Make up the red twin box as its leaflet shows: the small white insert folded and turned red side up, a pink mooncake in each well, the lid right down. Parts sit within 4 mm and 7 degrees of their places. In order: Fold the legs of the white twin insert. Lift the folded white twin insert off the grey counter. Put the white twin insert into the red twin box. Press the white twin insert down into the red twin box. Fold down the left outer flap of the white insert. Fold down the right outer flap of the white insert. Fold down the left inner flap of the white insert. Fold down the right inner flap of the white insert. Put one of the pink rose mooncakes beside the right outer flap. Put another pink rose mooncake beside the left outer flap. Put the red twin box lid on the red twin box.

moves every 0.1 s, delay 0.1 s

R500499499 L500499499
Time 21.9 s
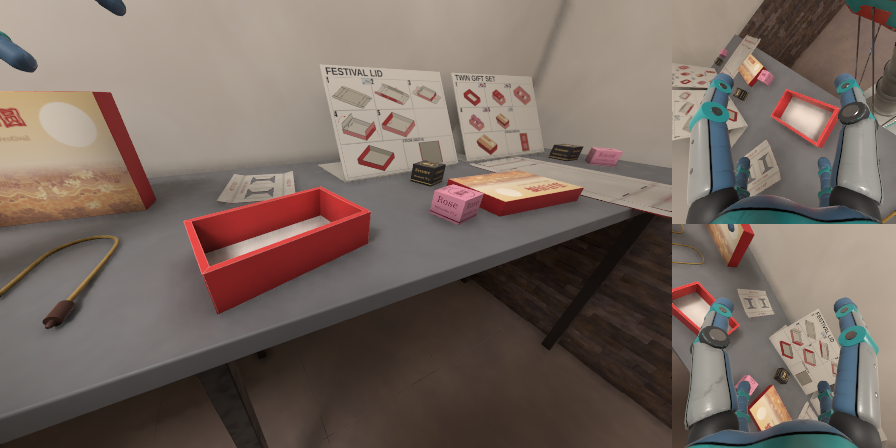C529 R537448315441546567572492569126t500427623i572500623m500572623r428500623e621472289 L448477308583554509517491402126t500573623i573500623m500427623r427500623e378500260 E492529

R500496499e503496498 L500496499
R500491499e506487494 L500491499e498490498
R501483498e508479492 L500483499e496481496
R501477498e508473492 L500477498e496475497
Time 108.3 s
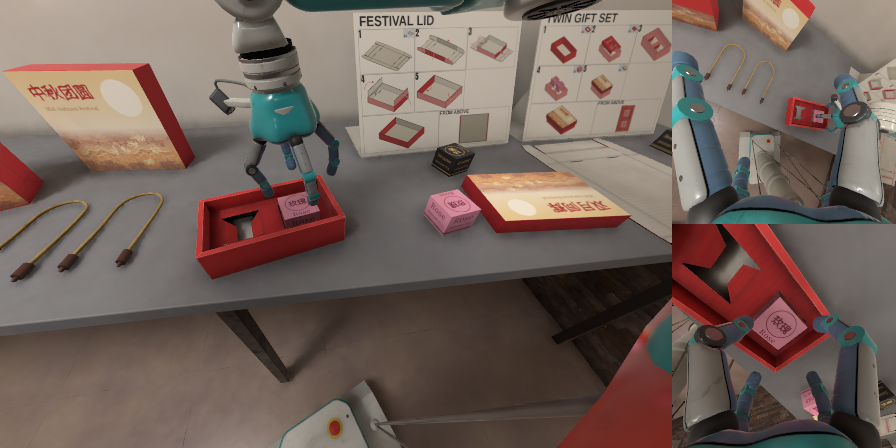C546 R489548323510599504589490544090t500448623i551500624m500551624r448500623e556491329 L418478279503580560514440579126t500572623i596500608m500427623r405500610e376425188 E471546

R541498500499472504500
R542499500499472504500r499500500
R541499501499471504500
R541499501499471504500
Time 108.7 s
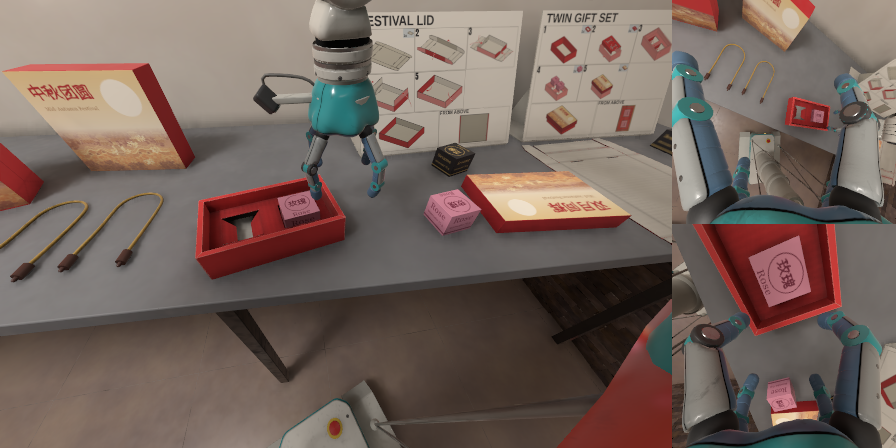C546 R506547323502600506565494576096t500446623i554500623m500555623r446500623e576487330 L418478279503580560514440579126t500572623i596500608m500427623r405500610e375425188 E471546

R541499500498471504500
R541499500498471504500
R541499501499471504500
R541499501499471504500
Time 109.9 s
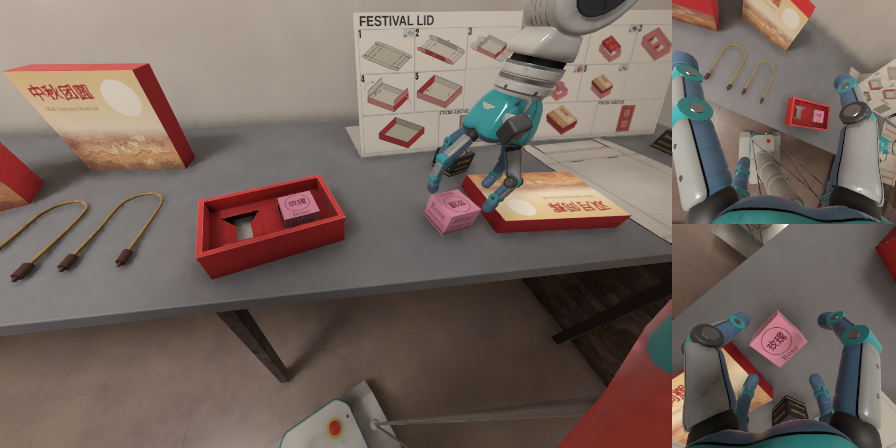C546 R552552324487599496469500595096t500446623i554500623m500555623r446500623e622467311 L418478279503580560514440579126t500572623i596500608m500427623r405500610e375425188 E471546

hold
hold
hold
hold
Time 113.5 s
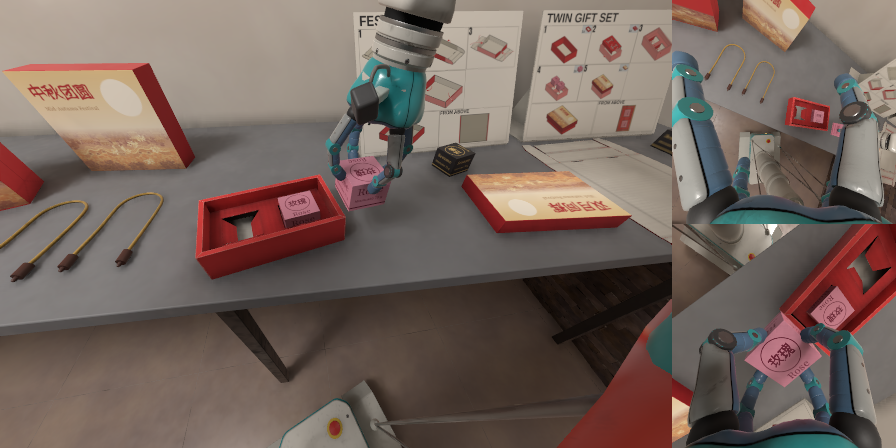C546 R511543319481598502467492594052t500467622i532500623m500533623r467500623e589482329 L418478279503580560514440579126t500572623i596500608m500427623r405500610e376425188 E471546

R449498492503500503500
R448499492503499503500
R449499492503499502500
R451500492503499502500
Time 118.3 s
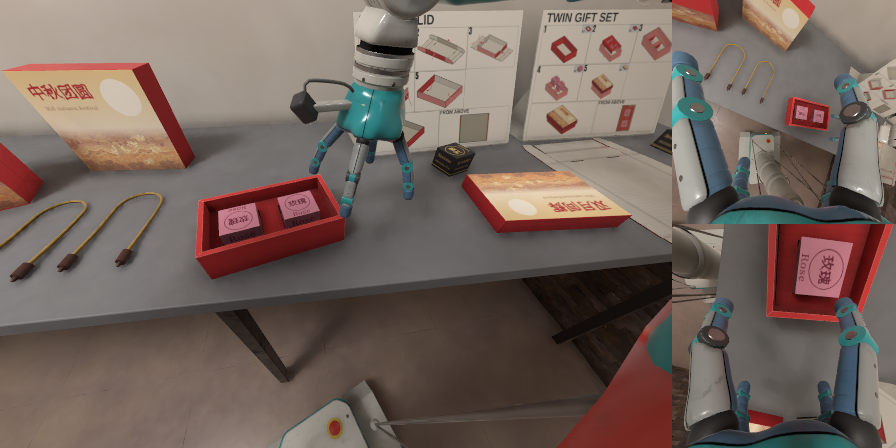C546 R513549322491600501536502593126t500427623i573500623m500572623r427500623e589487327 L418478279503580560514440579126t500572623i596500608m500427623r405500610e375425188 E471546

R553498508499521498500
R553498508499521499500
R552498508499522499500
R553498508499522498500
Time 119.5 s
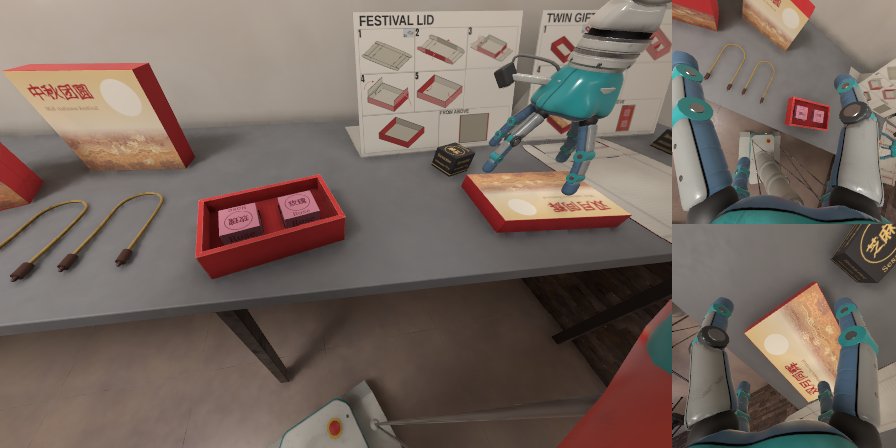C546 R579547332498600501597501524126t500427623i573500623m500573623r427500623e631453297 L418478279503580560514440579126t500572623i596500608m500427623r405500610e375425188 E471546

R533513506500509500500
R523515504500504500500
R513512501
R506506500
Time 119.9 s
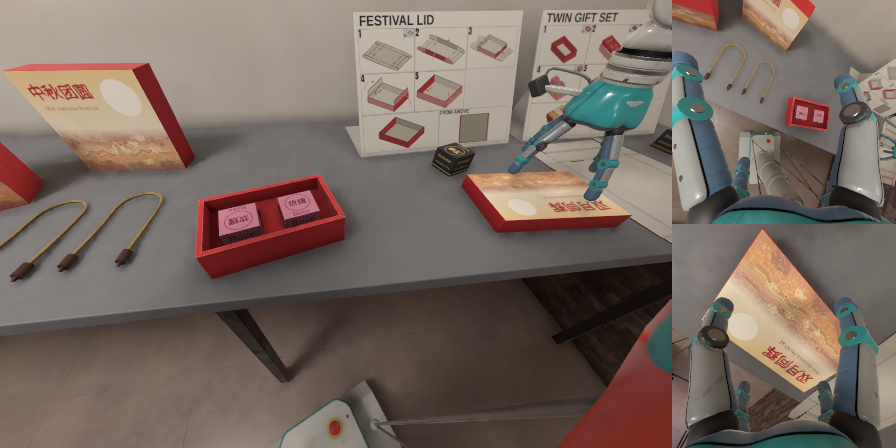C546 R597553335499600500600501505126t500427623i573500623m500573623r427500623e632450294 L418478279503580560514440579126t500572623i596500608m500427623r405500610e375425188 E471546

R502502500
hold
hold
hold
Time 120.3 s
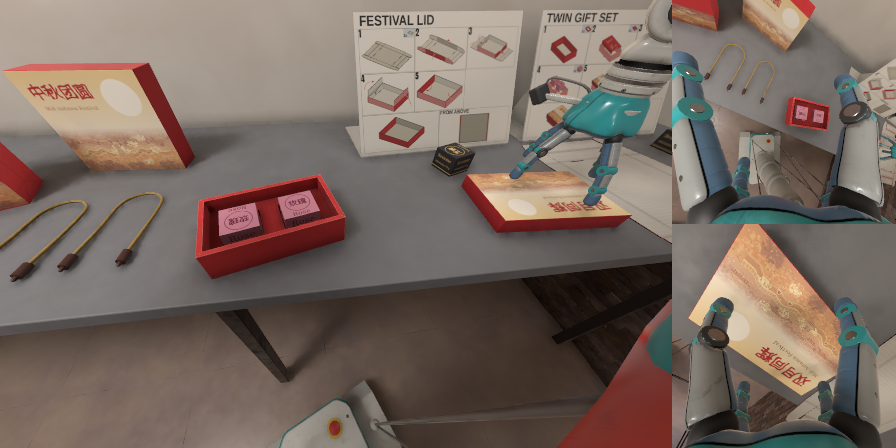C546 R599555335500600500600500505126t500427623i573500623m500573623r427500623e632451295 L418478279503580560514440579126t500572623i596500608m500427623r405500610e376425188 E471546

Rt500487493i510500495m500511495r490500495
Rt500483489m500512494
Rt500483489i510500495m500512494r491500495
Rt500485488m500510494r495500497
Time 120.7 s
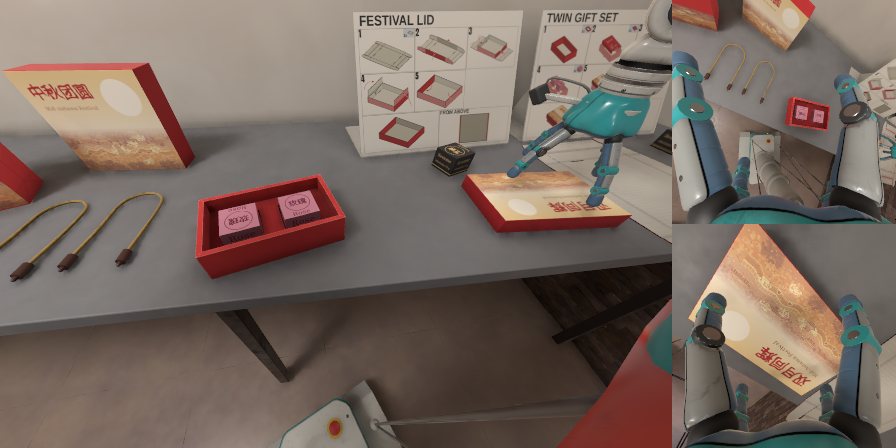C546 R599555335500600500600500505126t500418618i579500620m500580620r421500620e632451295 L418478279503580560514440579126t500572623i596500608m500427623r405500610e375425188 E471546

Ri503500498m500509494
Rt500493494
Rm500504496
Rm500504497
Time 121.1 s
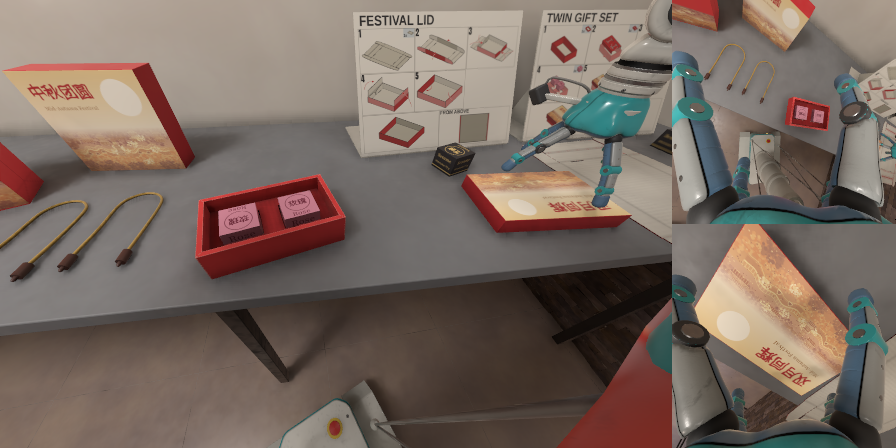C546 R599555335500600500600500505126t500403606i584500618m500590614r417500618e632451295 L418478279503580560514440579126t500572623i596500608m500427623r405500610e375425188 E471546

Rm500504497
Rm500506495
hold
Rm500504496
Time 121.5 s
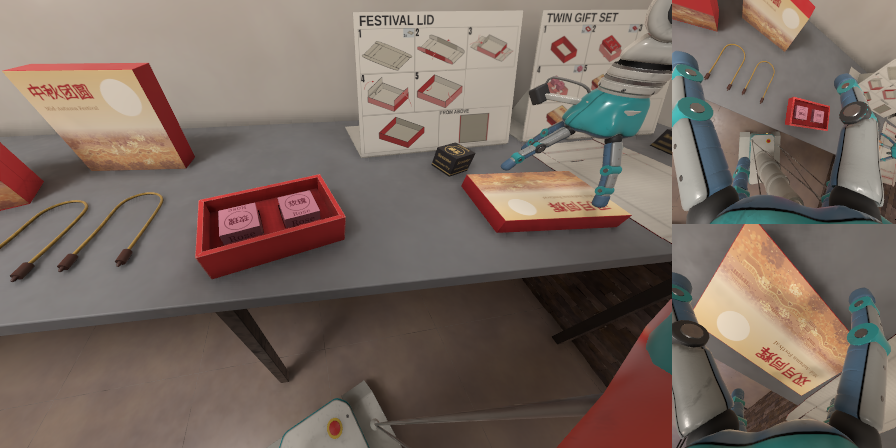C546 R599555335500600500600500505126t500402605i584500617m500595610r417500618e632451295 L418478279503580560514440579126t500572623i596500608m500427623r405500610e375425188 E471546

hold
R501505499
R502511499m500502498
R502518500
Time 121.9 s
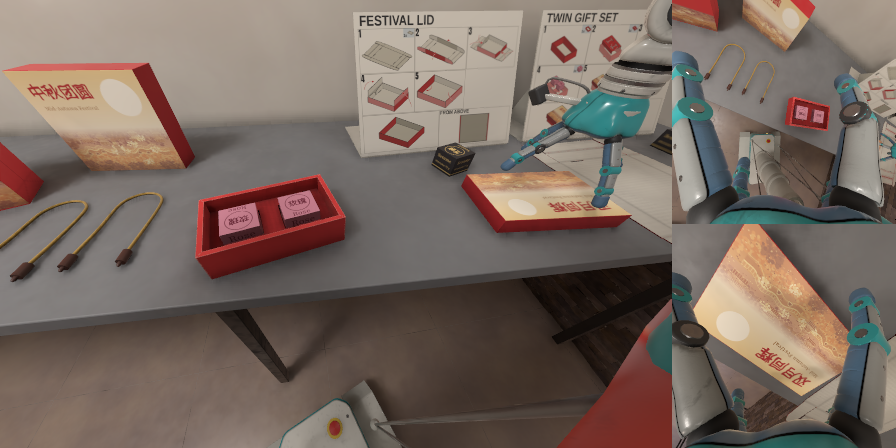C546 R599555335500600500600500505126t500402605i584500617m500598607r417500618e632452295 L418478279503580560514440579126t500572623i596500608m500427623r405500610e376425188 E471546

R502521500500500499500
R501520499m500501499
R501515500
R500509500
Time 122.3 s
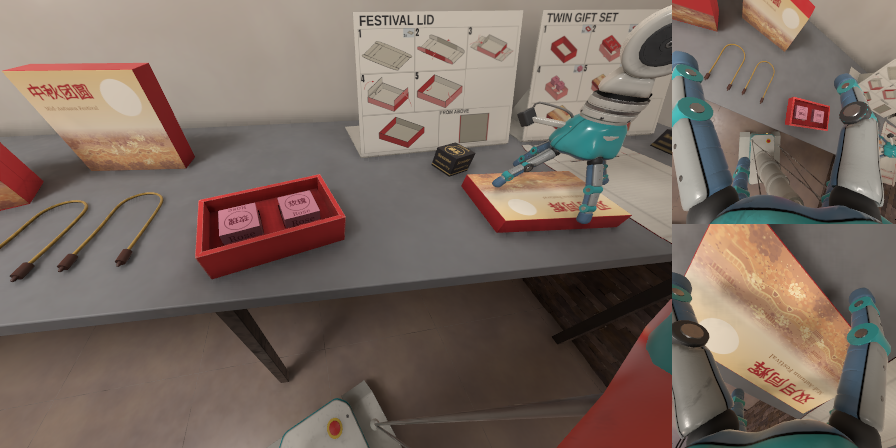C546 R599564335500600500600500505126t500402605i584500617m500599606r417500618e632459297 L418478279503580560514440579126t500572623i596500608m500427623r405500610e375425188 E471546

R500505499
hold
hold
hold
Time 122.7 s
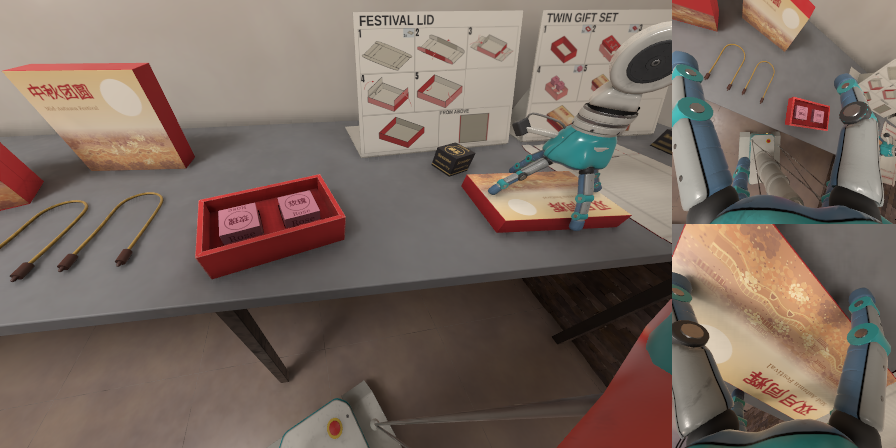C546 R599567335501600500600499505126t500402605i584500617m500599606r417500618e632461298 L418478279503580560514440579126t500572623i596500608m500427623r405500610e375425188 E471546

Ri489500506r512500506
Ri488500505r511500505
hold
Ri492500502r506500502
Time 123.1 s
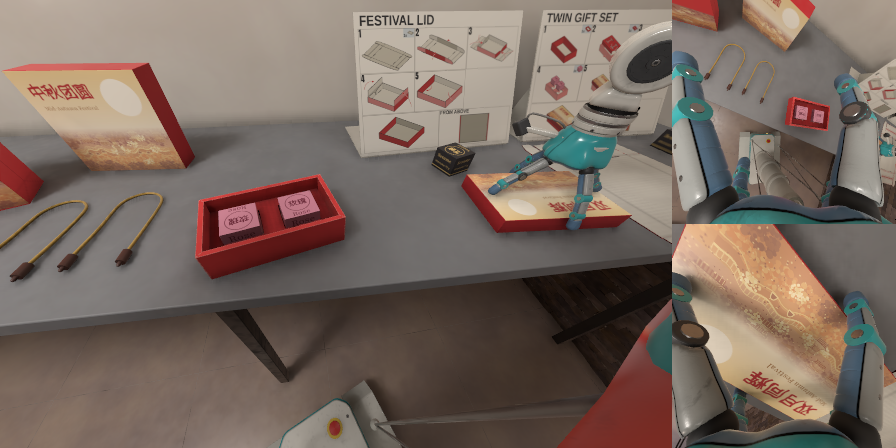C546 R599567335501600500600499505126t500402605i578500621m500599606r423500621e632461298 L418478279503580560514440579126t500572623i596500608m500427623r405500610e375425188 E471546

Ri490500503r507500502
Ri487500504
Ri483500505r507500502
Ri480500505
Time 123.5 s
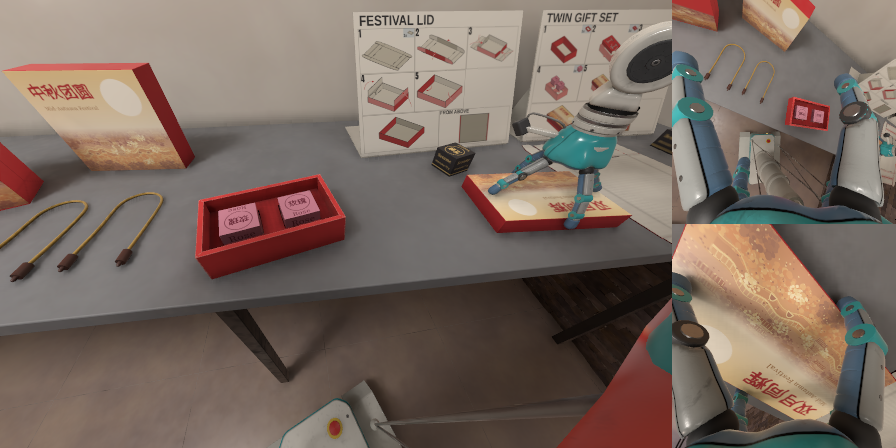C546 R599567335501600500600499505126t500402605i574500621m500599606r425500621e632461298 L418478279503580560514440579126t500572623i596500608m500427623r405500610e375425188 E471546

Ri479500505
Ri479500504
hold
hold
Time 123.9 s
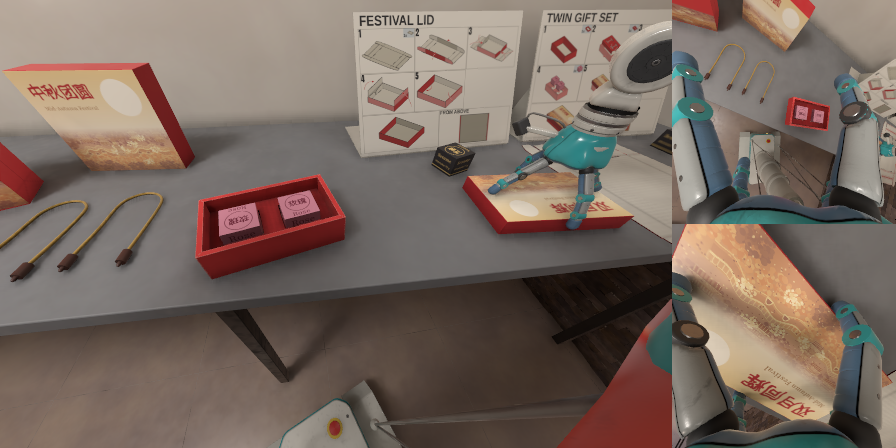C546 R599567335501600500600499505126t500402605i568500623m500599606r421500619e632461298 L418478279503580560514440579126t500572623i596500608m500427623r405500610e376425188 E471546

R501498500
R501495500
R500487500
R500478499
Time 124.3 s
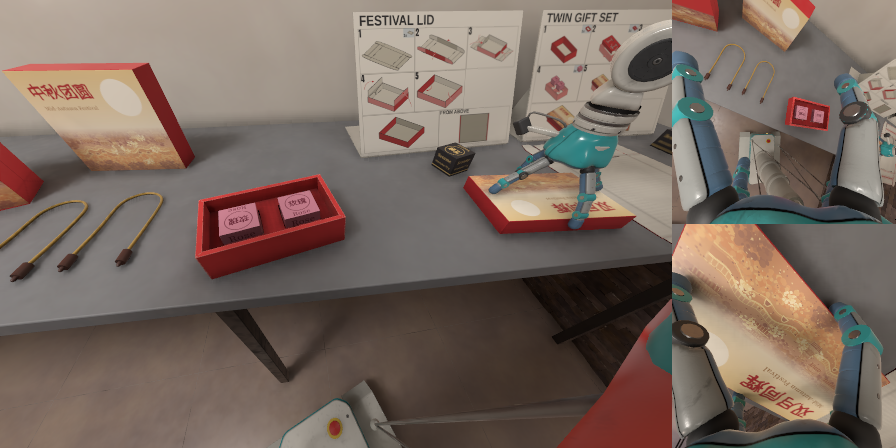C546 R600567335501600500600499505126t500402605i566500623m500599605r420500618e632461297 L418478279503580560514440579126t500572623i596500608m500427623r405500610e375425188 E471546

R500466499
R497458499
R487461498501499500500
R476470495501498500500
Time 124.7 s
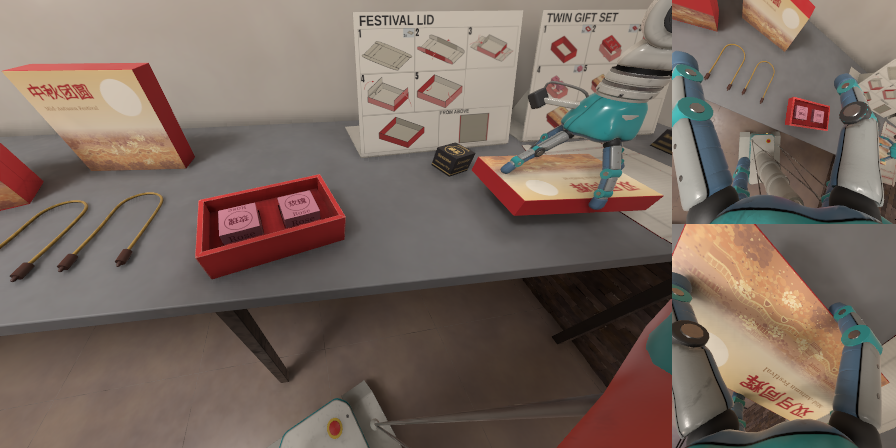C546 R599556335501600500600499505126t500402605i566500624m500599605r420500618e632450294 L418478279503580560514440579126t500572623i596500608m500427623r405500610e375425188 E471546

R462484493500497500500
R452494492500496500500
R447498491501496500500
R446498491501496500500e487533526
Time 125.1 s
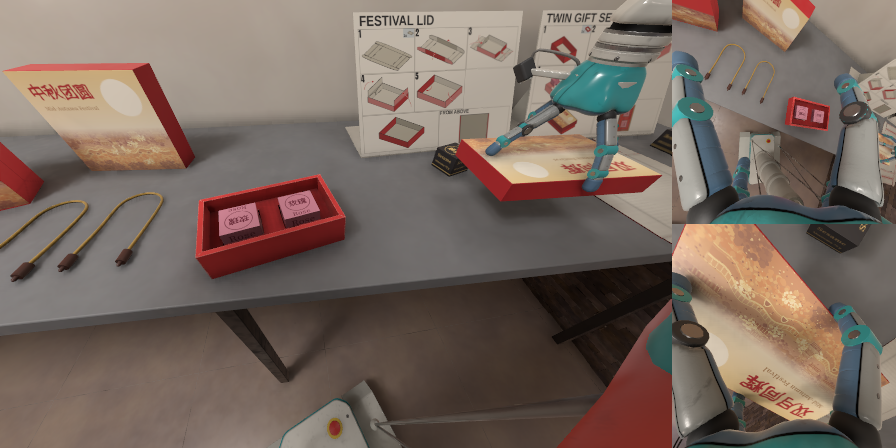C546 R583546333501600501600499510126t500402605i566500624m500599605r420500618e631452296 L418478279503580560514440579126t500572623i596500608m500427623r405500610e375425188 E471546

R446498491501496499500
R446499491501496499500
R447499490501496500500
R446498490502496500500
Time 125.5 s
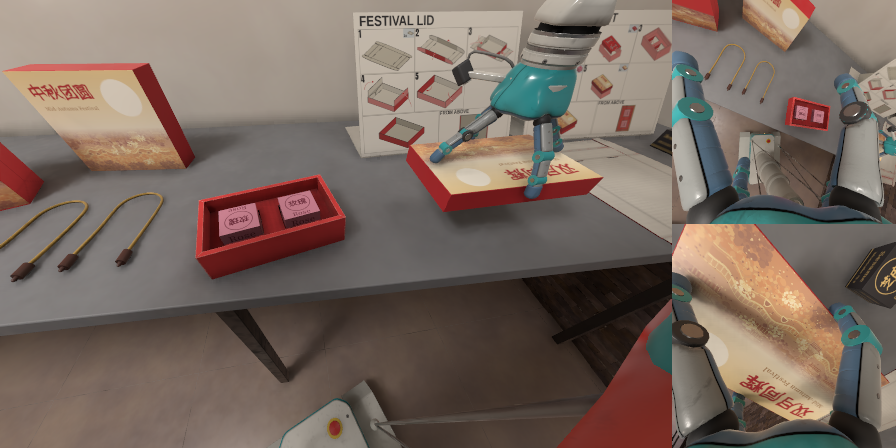C546 R560546329502600503599498515126t500402605i566500624m500599605r420500618e624467308 L418478279503580560514440579126t500572623i596500608m500427623r405500610e376425188 E471546

R446499491502496500500
R446499491501496500500
R447499491501496500500
R446498491501496500500
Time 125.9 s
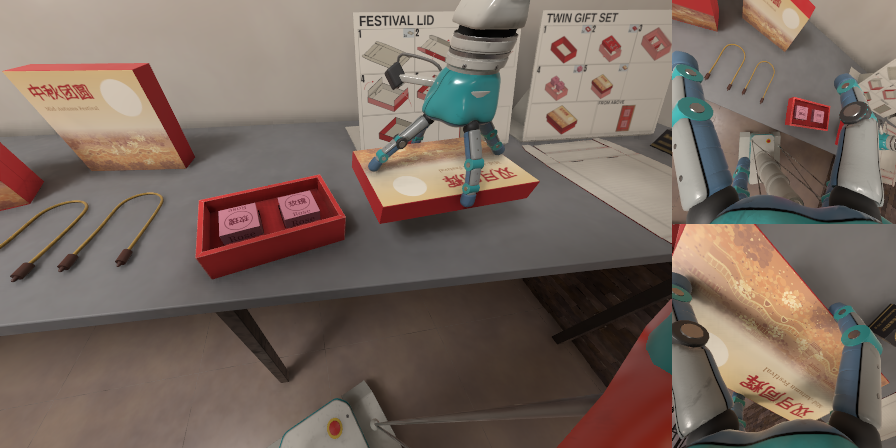C546 R536546326501600505598498521126t500402605i566500624m500599605r420500618e607482320 L418478279503580560514440579126t500572623i596500608m500427623r405500610e376425188 E471546

R446498490501496500500
R446499490502495500500
R446499490502495500500
R446498491501496500500
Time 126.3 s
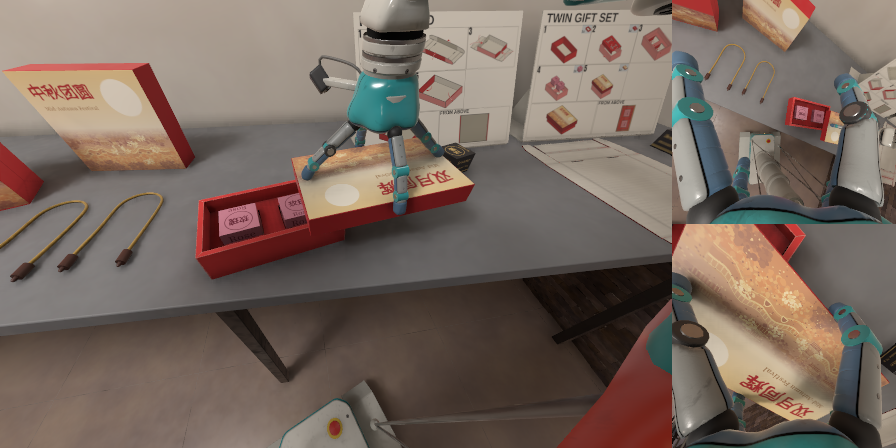C546 R512546322501600506596497527126t500402605i566500624m500599605r420500618e583491328 L418478279503580560514440579126t500572623i596500608m500427623r405500610e376425188 E471546

R446498491501496500500
R447499490502496500500
R451501491502497500500
R457503492501497500500
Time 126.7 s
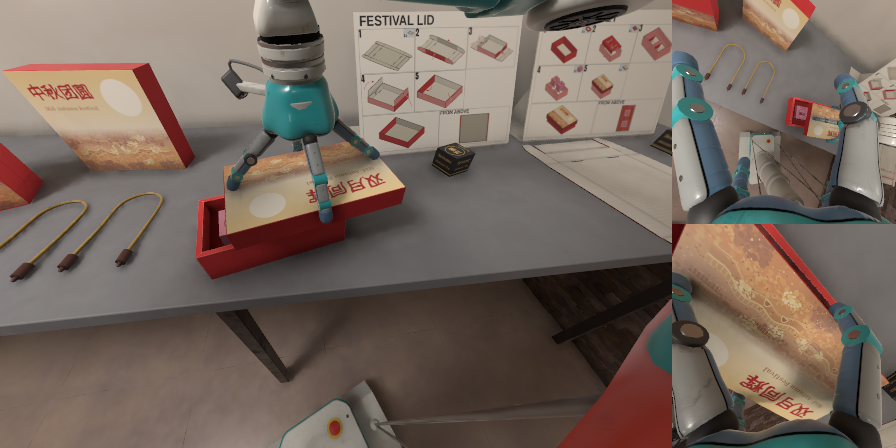C546 R492546319502600508595496532126t500402605i566500624m500599605r420500618e558494328 L418478279503580560514440579126t500572623i596500608m500427623r405500610e376425188 E471546

R470504494
R483504496
R493502499
hold
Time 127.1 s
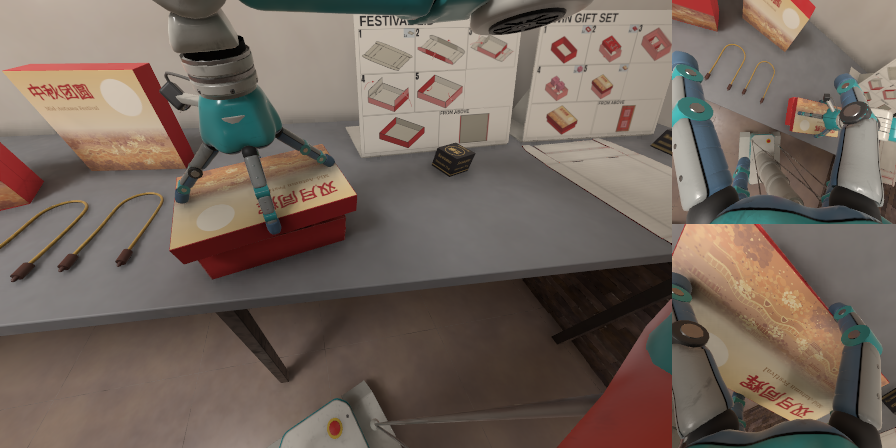C546 R475548316502600509594495535126t500402605i566500624m500599605r420500618e545494325 L418478279503580560514440579126t500572623i596500608m500427623r405500610e376425188 E471546

hold
hold
R500501501501500500500
R499503502502500501500
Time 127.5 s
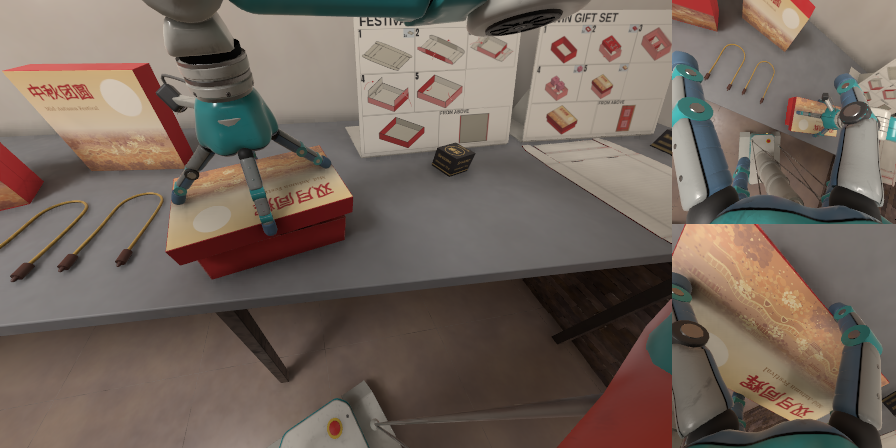C546 R474548316502600509594495535126t500402605i566500624m500599605r420500618e544494325 L418478279503580560514440579126t500572623i596500608m500427623r405500610e376425188 E471546

R499505503
R499506503502501500500
R500507502
R500507501
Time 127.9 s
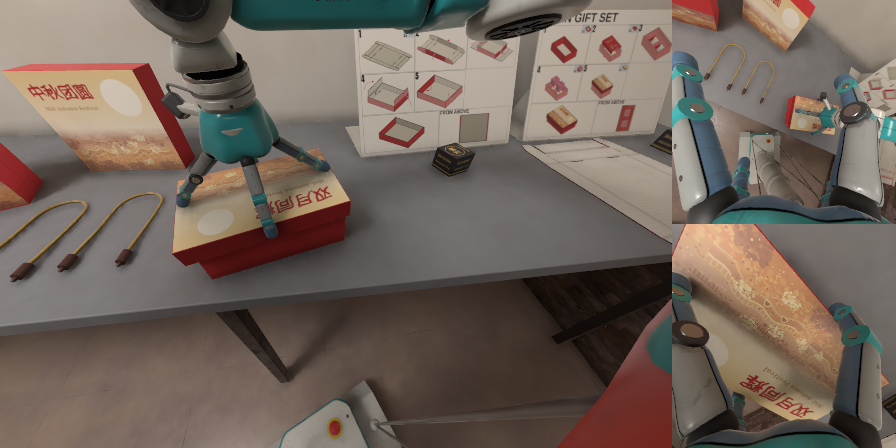C546 R474551318501599512594495534126t500402605i566500624m500599605r420500618e544495325 L418478279503580560514440579126t500572623i596500608m500427623r405500610e375425188 E471546

R501504502
R502501504
R503501505499500501500
R502502504498500501500
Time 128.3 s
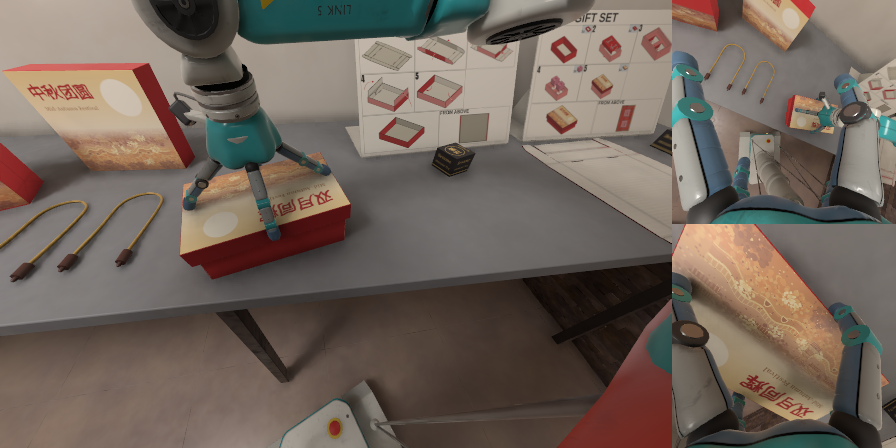C546 R474554319501599512594495534126t500402605i566500624m500599605r420500618e544496325 L418478279503580560514440579126t500572623i596500608m500427623r405500610e376425188 E471546

R502504503496500501500
R501506503495500501500
R501508502495500501500
R501509501496500500500t500501501i504500499
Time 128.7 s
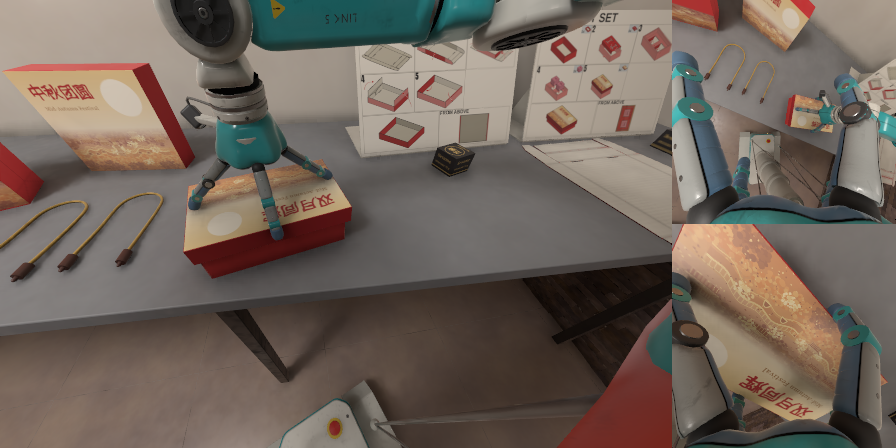C546 R475556321500600506594498535126t500401605i565500624m500599606r419500618e546497325 L418478279503580560514440579126t500572623i596500608m500427623r405500610e375425188 E471546

R500509500498500500500t500502501i507500498
R500508500i508500497
R500507500i502500499
R500505499t500499500i495500502
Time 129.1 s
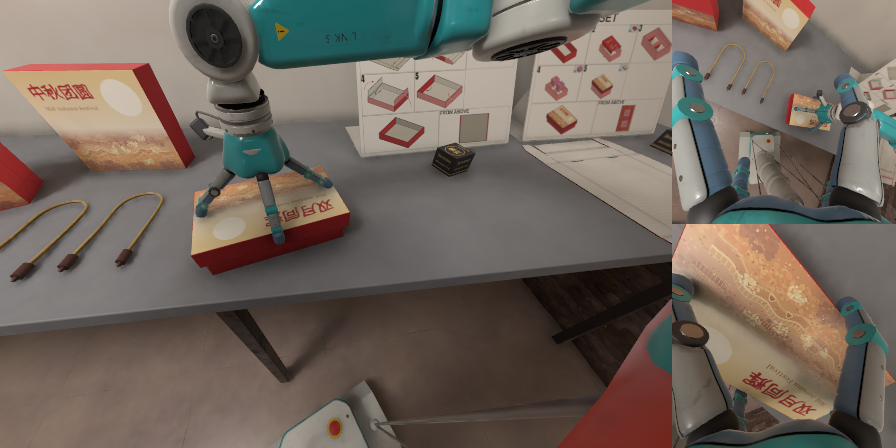C546 R475560321500600503594500535126t500403606i575500621m500599605r425500621e547499324 L418478279503580560514440579126t500572623i596500608m500427623r405500610e376425188 E471546

R500502499t500499499i487500504
hold
R501500500
R501500499i489500503r508500503
Rt500499499i506500497r494500497
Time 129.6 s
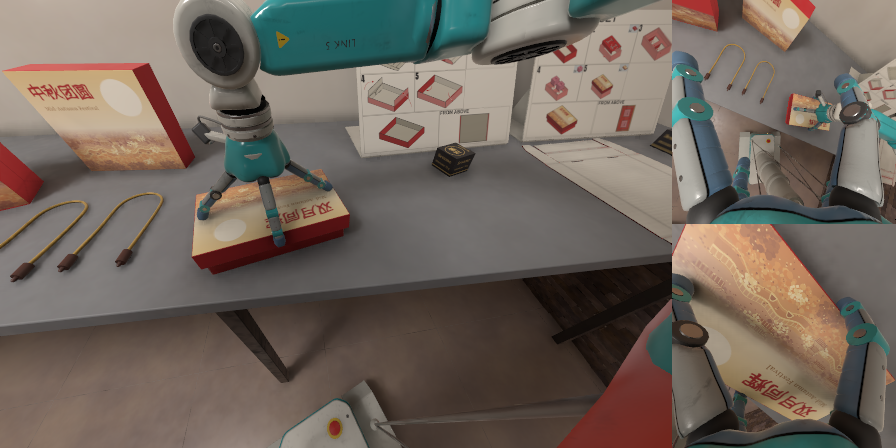C546 R475562321499600502594500535126t500403606i573500621m500599605r424500620e546500323 L418478279503580560514440579126t500572623i596500608m500427623r405500610e376425188 E471546

Rt500498499i516500491r485500491
Ri518500490r484500490
Rt500498498i513500492
Rt500499499i504500497r498500498
Rt500501500i498500501r503500502
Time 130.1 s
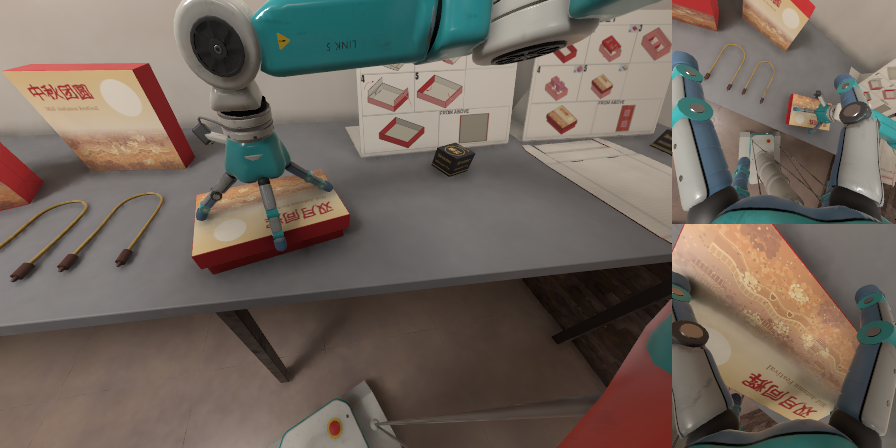C546 R475562321500600503594500535126t500401605i589500613m500600605r410500612e547500323 L418478279503580560514440579126t500572623i596500608m500427623r405500610e376425188 E471546

Rt500501500i496500502r505500503
hold
hold
hold
R501493500
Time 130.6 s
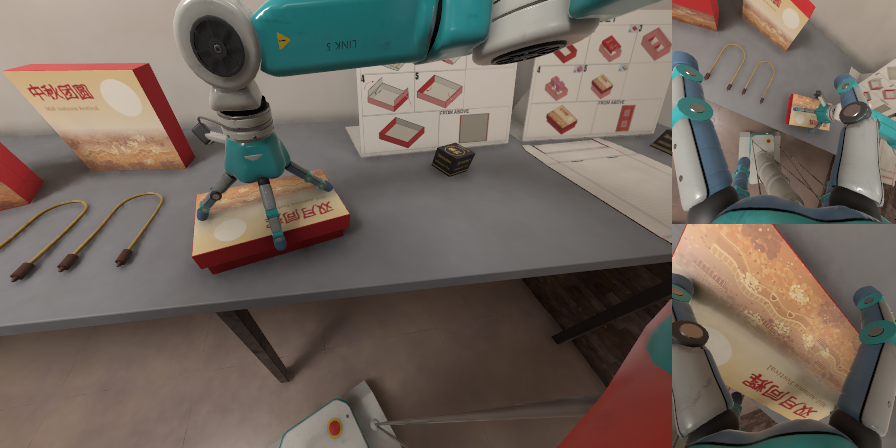C546 R475562321499600503594500535126t500403606i586500614m500600605r414500614e547500323 L418478279503580560514440579126t500572623i596500608m500427623r405500610e376425188 E471546

R501485500
R501473500t500499499i500500501r500500501
R504463499501500502500m500499500
R510456500502500505500i499500502
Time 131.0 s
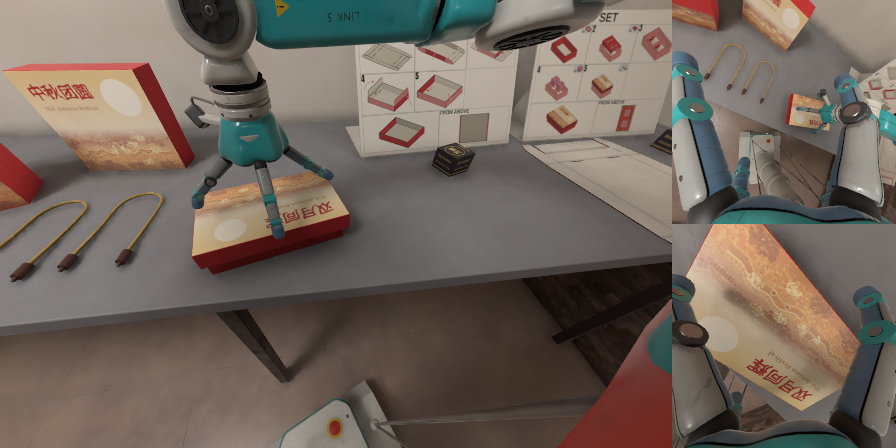C546 R475554321499600503594500534126t500403606i586500614m500599606r414500614e547497325 L418478279503580560514440579126t500572623i596500608m500427623r405500610e376425188 E471546

R516453501504500507500i500500501r500500501
R520450502505500509500i500500501m500503497
R521450502505500510500i500500501
R522450502506500510500
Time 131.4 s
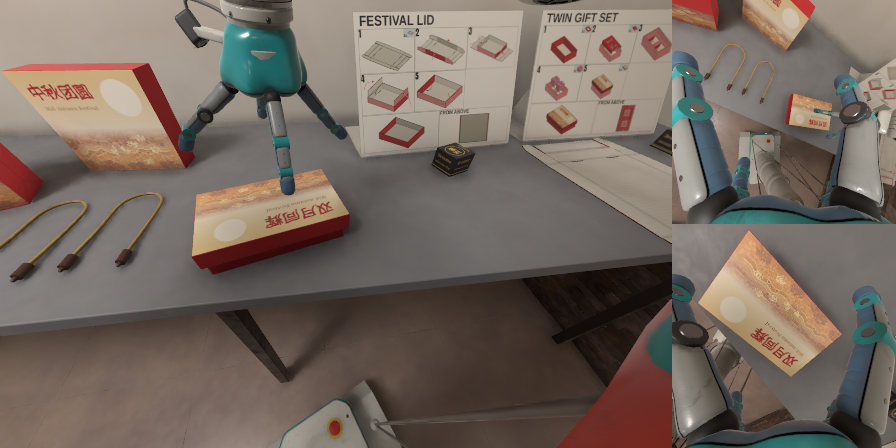C546 R482533322487599510593509535126t500403606i586500615m500597608r413500615e557489330 L418478279503580560514440579126t500572623i596500608m500427623r405500610e376425188 E471546

R523450502506499510500m500502498
R523450503506499511500
R522450503505500511500
R522450502505500511500
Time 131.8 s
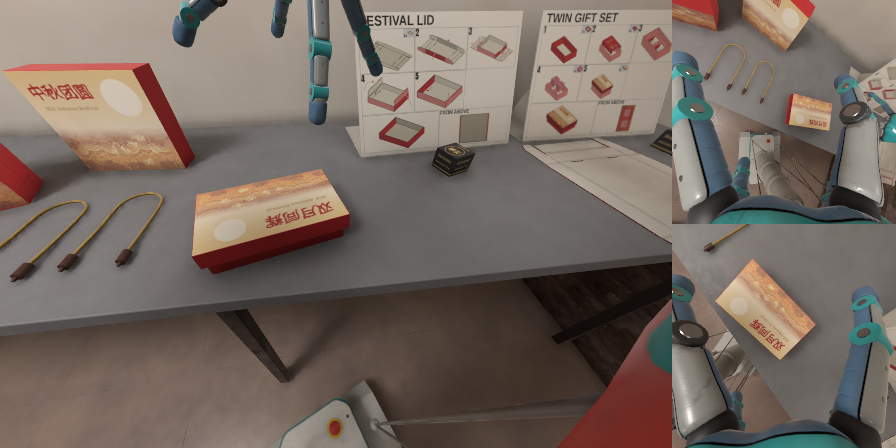C546 R491512324471594519591521537126t500403606i586500616m500599606r414500616e572479332 L418478279503580560514440579126t500572623i596500608m500427623r405500610e376425188 E471546

R522451502506500511500
R522451502506500510500
R522452502506500510500
R519458502505500509500
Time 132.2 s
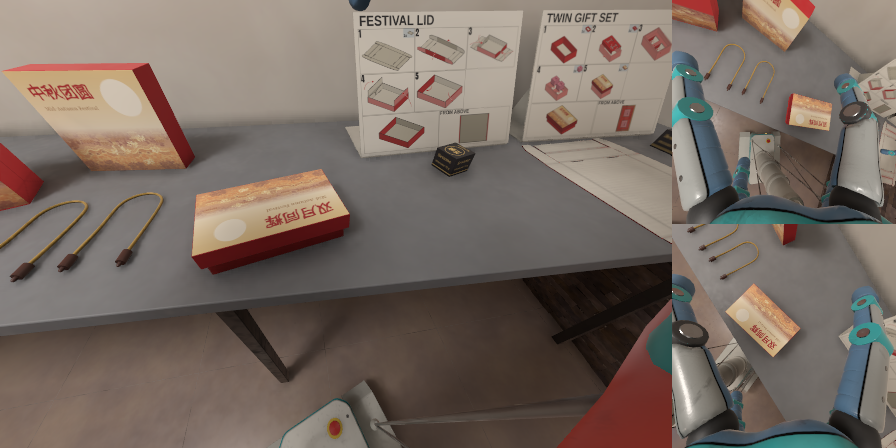C546 R500490325456586527586532539126t500403606i586500616m500599606r414500616e586469331 L418478279503580560514440579126t500572623i596500608m500427623r405500610e375425188 E471546

R515467502504499507500
R509479501502499504500
R504489500501500502500
hold
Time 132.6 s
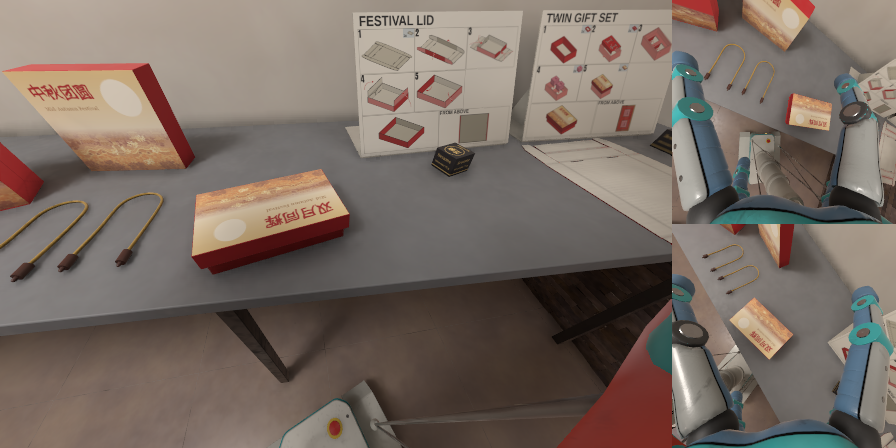C546 R505478326449580531583537542126t500403606i586500616m500599606r414500616e596463328 L418478279503580560514440579126t500572623i596500608m500427623r405500610e375425188 E471546

hold
hold
hold
hold
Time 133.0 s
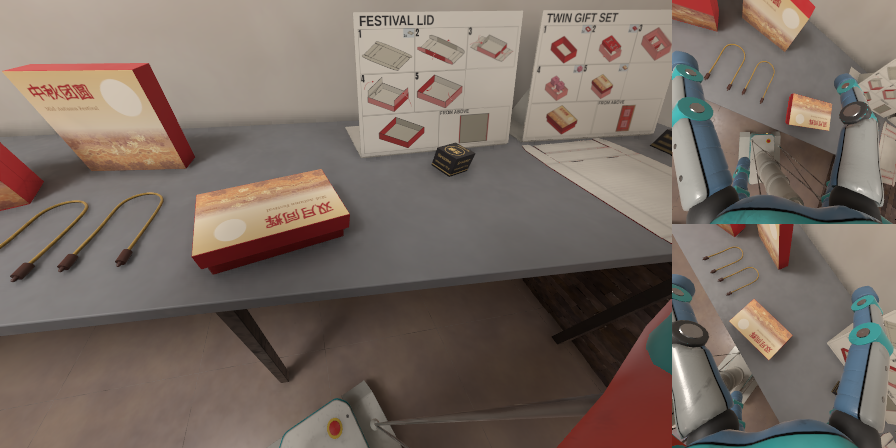C546 R505478326448580531583537542126t500403606i586500616m500599606r414500616e597463327 L418478279503580560514440579126t500572623i596500608m500427623r405500610e375425188 E471546

hold
hold
hold
hold
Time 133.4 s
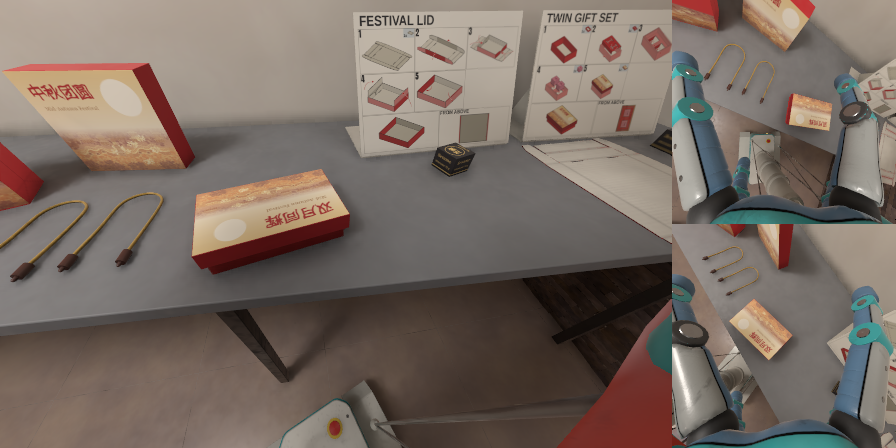C546 R505478326449580531583537542126t500403606i586500616m500599606r414500616e597463327 L418478279503580560514440579126t500572623i596500608m500427623r405500610e376425188 E471546

done
